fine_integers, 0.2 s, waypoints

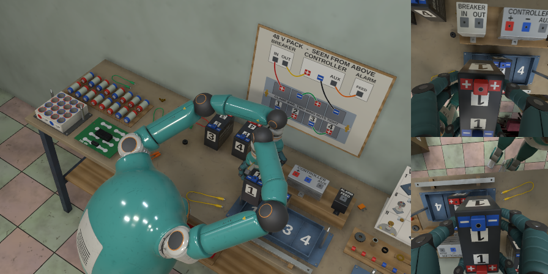R 427 -93 272, 1 -1 -100, -49 87 -2, 69, tips 0 -45 145, 12 41 147, -12 41 147. L 523 -38 271, 2 0 -100, 50 -87 1, 69, tips 0 45 145, 12 -41 147, -12 -41 147. Base. Camera -274 -896 1603, 35 59 -73, 89 -46 5
42693,-9345,27172,-7978,30270,-248,6896,0,-4483,14500,1151,4118,14675,-1152,4129,14679,52324,-3777,27060,30271,8083,256,6898,0,4536,14519,1151,-4070,14685,-1151,-4073,14663,0,0,0

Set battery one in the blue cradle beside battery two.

42200,-8782,24149,-8007,30124,-740,5411,0,33,13027,1151,420,13716,-1152,444,13716,52057,-3203,24098,29933,8148,565,5372,0,58,13125,1151,-368,13676,-1152,-368,13655,2,0,0
